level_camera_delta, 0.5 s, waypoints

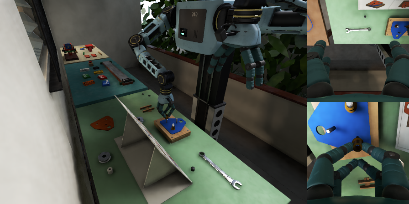R 58 530 775, 0 100 0, -95 0 -33, 11, tips 19 -14 131, 19 13 131, -19 6 130, -19 -6 130. L 222 169 435, 0 100 0, -48 0 88, 112, tips 19 66 131, 19 -66 131, -19 -66 131, -19 66 131. Base. Camera 620, -1 50 86, 100 2 0

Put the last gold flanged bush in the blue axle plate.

R501514500500500500489t500509497i500486494m500489495r500511495 L500500500500500500500 B500500500
